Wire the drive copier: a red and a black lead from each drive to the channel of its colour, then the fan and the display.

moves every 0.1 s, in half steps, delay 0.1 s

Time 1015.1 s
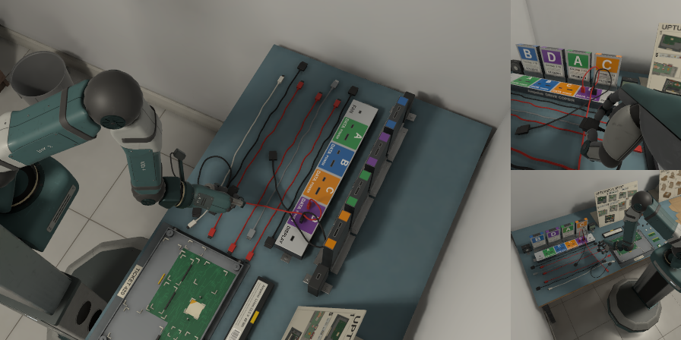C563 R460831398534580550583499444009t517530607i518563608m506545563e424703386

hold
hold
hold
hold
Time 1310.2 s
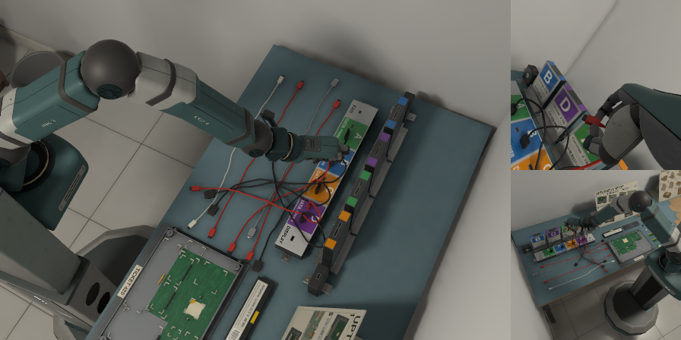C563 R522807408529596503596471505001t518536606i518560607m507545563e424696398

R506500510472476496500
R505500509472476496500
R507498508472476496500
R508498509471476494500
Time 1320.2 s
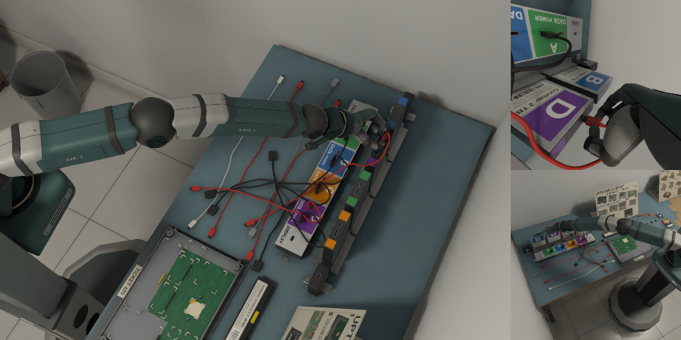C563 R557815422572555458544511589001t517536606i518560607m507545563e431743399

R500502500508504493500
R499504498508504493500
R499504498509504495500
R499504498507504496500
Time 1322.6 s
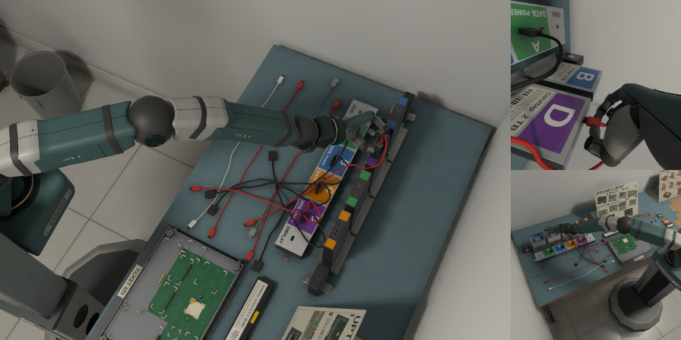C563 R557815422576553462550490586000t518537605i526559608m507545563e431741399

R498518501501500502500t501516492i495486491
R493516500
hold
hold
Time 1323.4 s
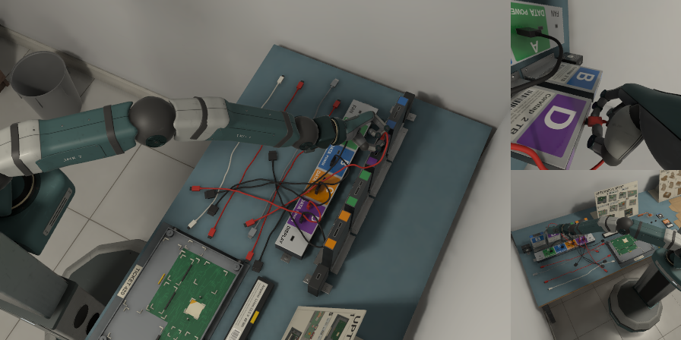C563 R557816422575554462551489586000t514540604i524560608m507545563e431742399

Rt504509496i496487493
Ri498488493
R499508498t505508496i499488493
Rt505508497
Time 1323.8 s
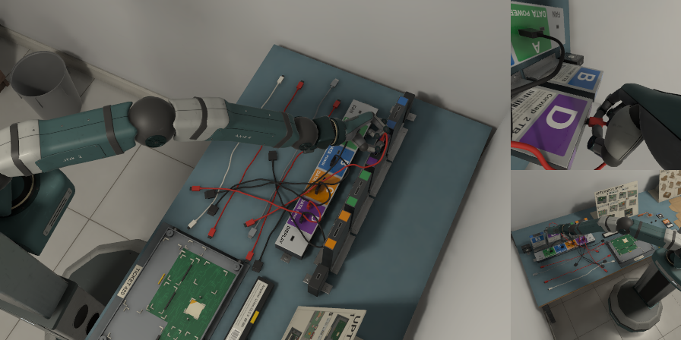C563 R556817422575554462551489586000t514539604i520560609m507545563e431742399

Ri500489494
hold
Rt505508497
hold
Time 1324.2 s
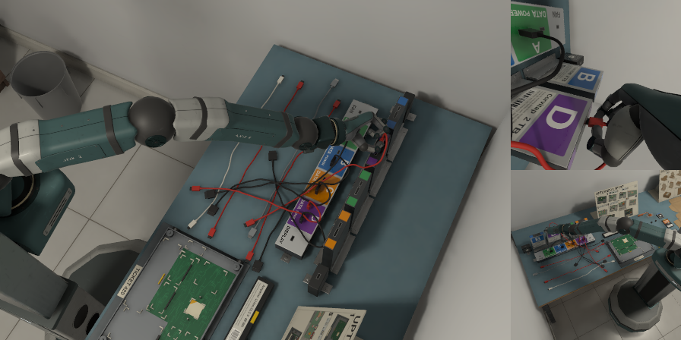C563 R556817422575554462551489586000t514538604i518560608m507545562e431742399

hold
R501508497502500499500t505510496i502488494
R500510496502502499500i502488493
R500510496502502499500
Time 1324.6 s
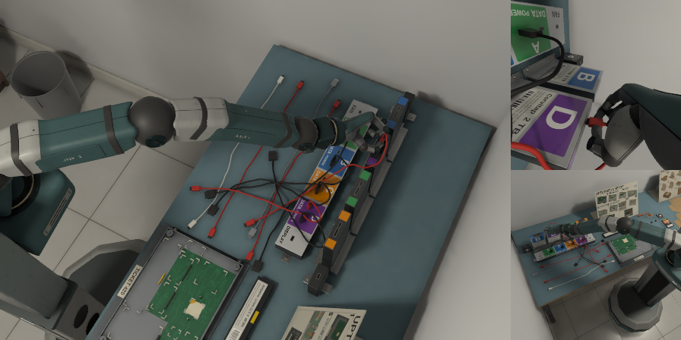C563 R556817422575554462551488585000t514538604i518560608m507545562e431742399

R500512496502502499500
R498514497502502499500t505511496
R498514497502502499500
hold
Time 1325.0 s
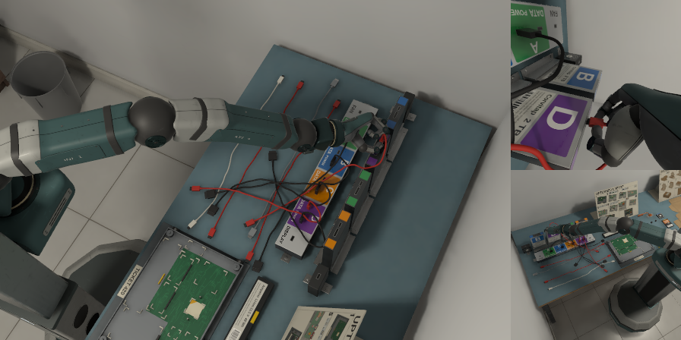C563 R556817422576554463551486585000t514538604i518560608m507545562e431742399

R500514496
hold
hold
hold
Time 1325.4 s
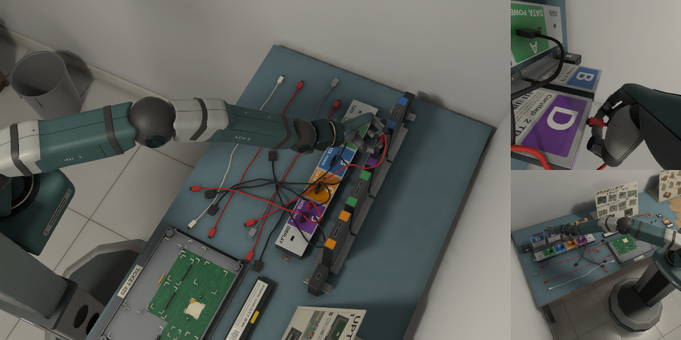C563 R556817422576554463551485585000t514538604i518560608m507545562e431742399

Rt506513494i503486492
R500516496501500502500
R500516496503502501500i503485492
R500518496
R500518496500500500500
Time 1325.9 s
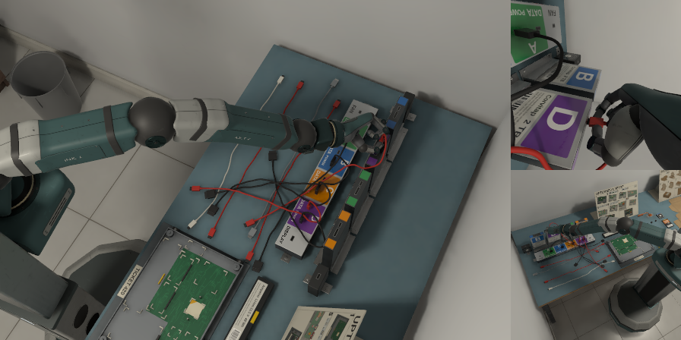C563 R556817422576554463552484584000t514539604i518560608m507545562e431743398

R498518497500500500500
hold
R500518496
hold
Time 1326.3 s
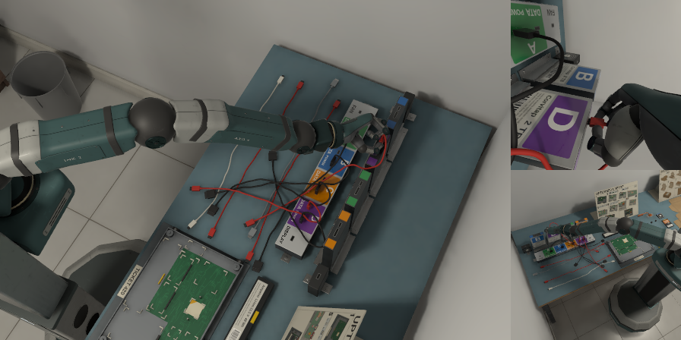C563 R556817422576554464552483584000t514539604i518560608m507545562e431743398

hold
R500518496500500500500
R500520496
hold
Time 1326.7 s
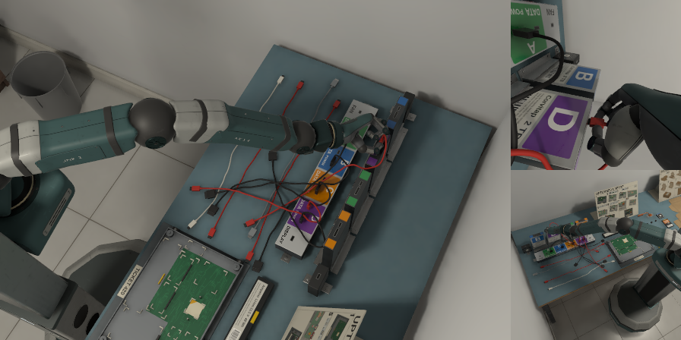C563 R556818422576553464552482584000t514539604i518560608m507545562e431743398

hold
hold
R499514498495498503500t505510496i502487494
R500510500491498505500t505508497i502489495
R500504500490496506500t505507497i502490495
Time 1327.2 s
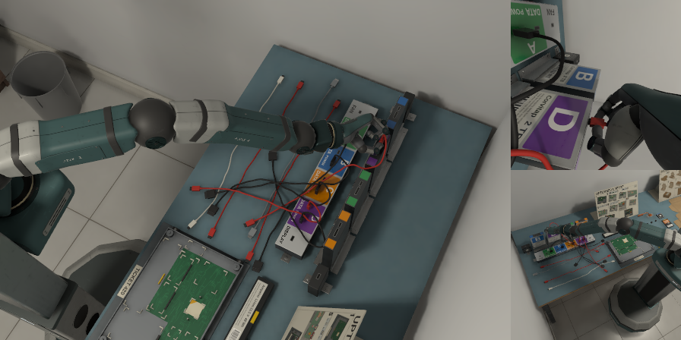C563 R556817422576553463552484584000t513538604i518560608m507545562e431742399

R500500500488496507500t505507498i502491496
R502500499t504506498i501492496
hold
Ri501493496
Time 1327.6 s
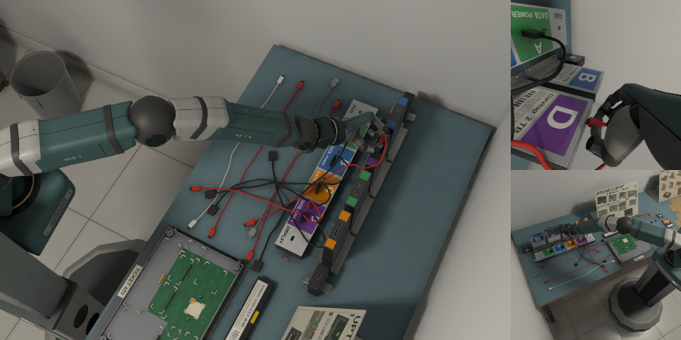C563 R556817422575554462550491586000t515537605i518560608m507545562e431742399

hold
Rt503506498
Ri501494497
hold
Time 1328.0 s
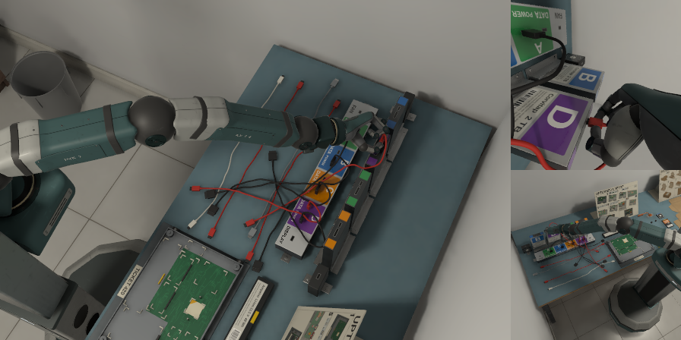C563 R556817422575554462550491586001t515537605i518560608m507545562e431741399

hold
R500502500t502504498i501495498
Rt501501499i501498499
R498502501t500499500i500501500
Rt500497501i499503500
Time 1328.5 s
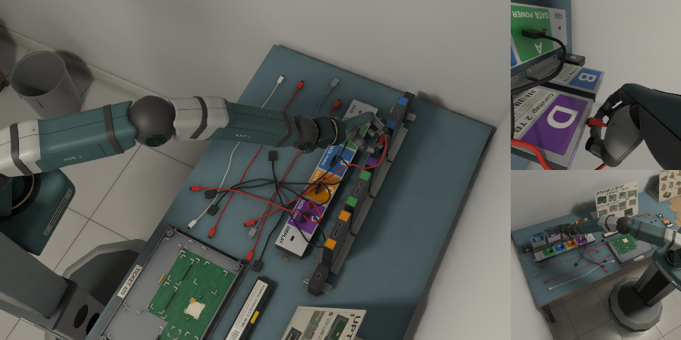C563 R556817422575554462550491586001t515536605i518561608m507545562e431741399

Rt500496500i499504499
Rt500497500
Rt501498500m500499502
Rt502498500m500499506
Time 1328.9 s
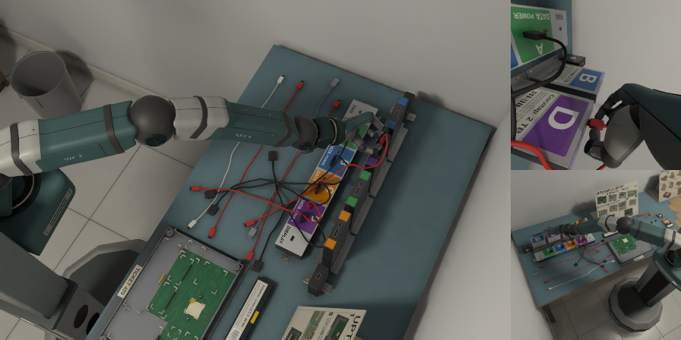C563 R556817422575554462550491586007t515533606i518564608m507545562e431741399

hold
Rt502498500i500499500m500500506
Rt501499501m500500506
R498498501t501497501i500501500
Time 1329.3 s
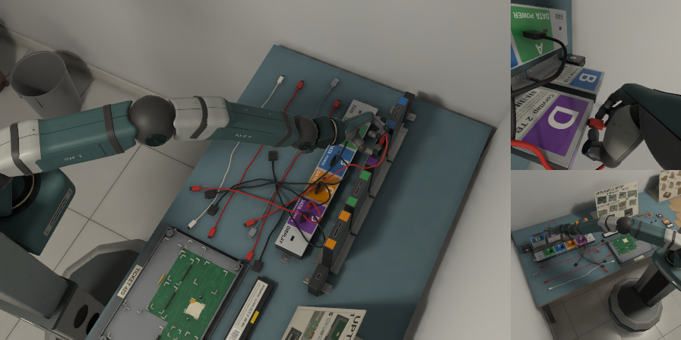C563 R556817422575554462550491586008t517531606i518564608m507544569e431741399

R488488507m499500504
R477476512502498499500
R472472515
R473476514501498502500
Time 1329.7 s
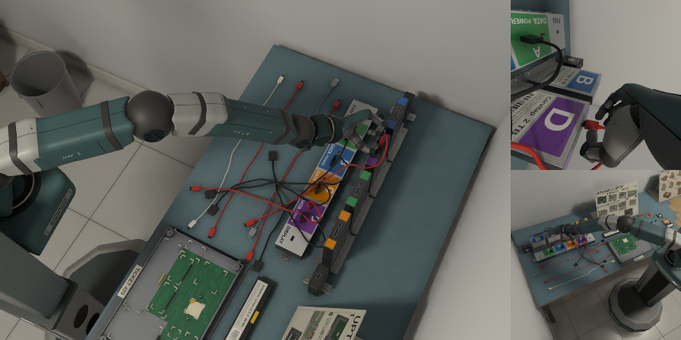C563 R553814424576554463549490586011t517528606i518566608m506544574e430733400

R485486507
R496494500
hold
hold
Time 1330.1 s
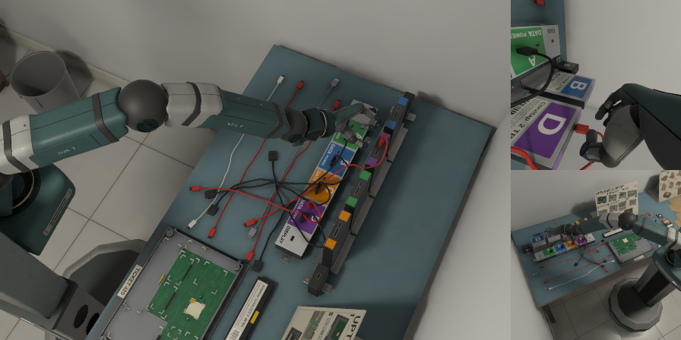C563 R550811425575555464549490587011t518528606i518566608m506544574e429730400

R500500500
Rt500497504i499504506
Rt500487514i497516515
Rt501474518i497531517
Rt499467513i499534509
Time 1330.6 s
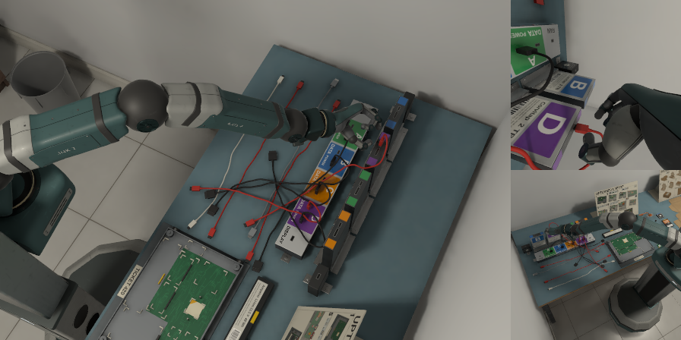C563 R550811425575555464549490587031t518517619i515582623m506544574e429730400

Rt499472504
Rt497484499i501510498
Rt498493498
hold
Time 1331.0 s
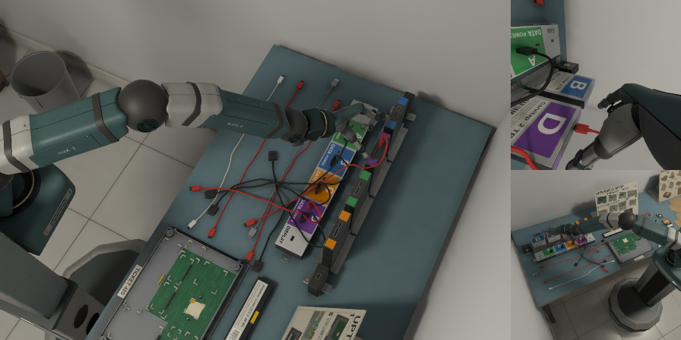C563 R550811425575555464549490587070t516489623i515606624m506544574e429730400

hold
hold
Rt500514501i500490502
Rt500516501i500488502
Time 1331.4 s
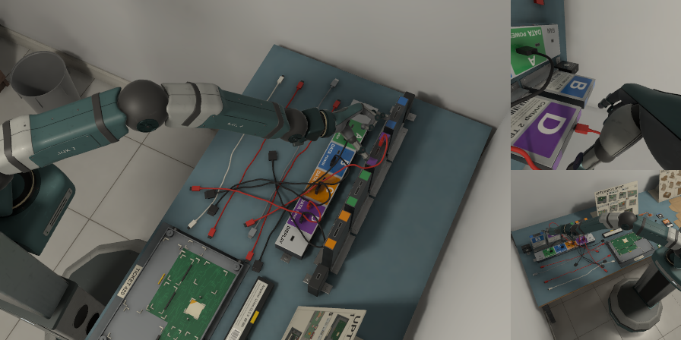C563 R550811425575555464549490587068t515491624i515604624m506544574e429730400

Rt500515501i500484501
Rt500512500i500488500
Rt500514500i500489500
Rt500514500i500488500
